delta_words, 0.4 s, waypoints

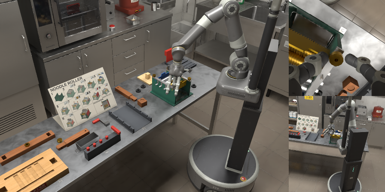R 228 1092 1621, 0 100 -1, -31 -1 -95, 30, tips 0 -28 176, 30 122 159, 0 26 178, -30 122 159. Base. Camera 2115, 0 59 81, 100 -1 0

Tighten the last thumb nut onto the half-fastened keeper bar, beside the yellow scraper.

R up 1 ccw 47 close 5t500505500i500502498m500496500r500502498 B500500500
